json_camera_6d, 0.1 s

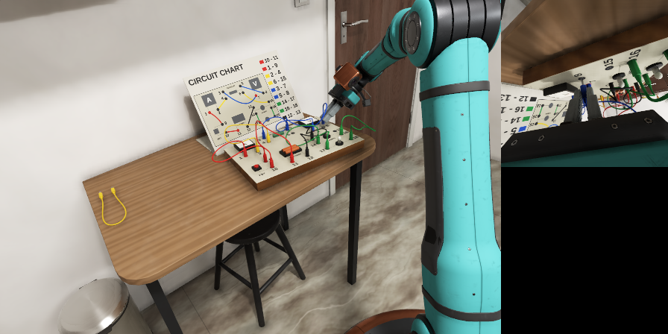R 267 -177 1103, -63 75 22, 27 48 -84, 10. Base. Camera 1298, -15 -84 -52
{"arm": {"position": [0.267, -0.177, 1.103], "rotation": [0.729, 0.464, 0.503, 0.272, 0.478, -0.835], "gripper": 0.010}, "base": [0.000, 0.000, 0.000]}

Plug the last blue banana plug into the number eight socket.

{"arm": {"position": [0.268, -0.167, 1.108], "rotation": [0.746, 0.448, 0.493, 0.271, 0.472, -0.839], "gripper": 0.000}, "base": [0.000, 0.000, 0.000]}
